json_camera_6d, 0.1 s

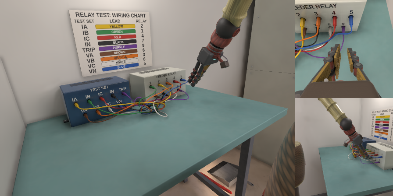R 234 -86 808, -24 64 73, 85 -23 48, 19. Base. Camera 309, -7 -94 -32
{"arm": {"position": [0.234, -0.086, 0.808], "rotation": [-0.475, -0.732, 0.489, 0.848, -0.232, 0.477], "gripper": 0.019}, "base": [0.000, 0.000, 0.000]}

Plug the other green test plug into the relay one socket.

{"arm": {"position": [0.235, -0.089, 0.804], "rotation": [-0.478, -0.723, 0.498, 0.848, -0.232, 0.477], "gripper": 0.019}, "base": [0.000, 0.000, 0.000]}
